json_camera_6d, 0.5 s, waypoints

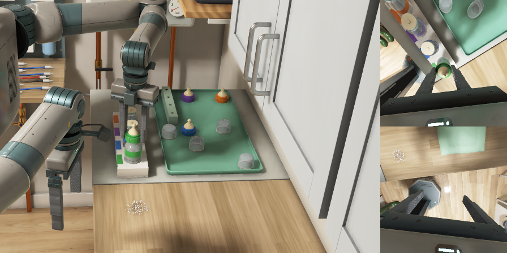R -279 178 1374, -8 86 51, -12 50 -86, 128. L -165 26 1776, -7 86 50, 95 21 -22, 49. Base. Camera 1052, 8 -86 -51
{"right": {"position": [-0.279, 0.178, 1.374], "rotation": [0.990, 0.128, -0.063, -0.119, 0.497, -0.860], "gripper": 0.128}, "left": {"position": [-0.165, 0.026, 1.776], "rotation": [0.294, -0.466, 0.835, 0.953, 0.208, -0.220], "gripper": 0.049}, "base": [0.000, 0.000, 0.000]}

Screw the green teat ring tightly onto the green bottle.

{"right": {"position": [-0.279, 0.178, 1.374], "rotation": [0.990, 0.129, -0.062, -0.119, 0.496, -0.860], "gripper": 0.128}, "left": {"position": [-0.166, 0.026, 1.779], "rotation": [0.997, 0.068, 0.033, -0.006, 0.507, -0.862], "gripper": 0.039}, "base": [0.000, 0.000, 0.000]}
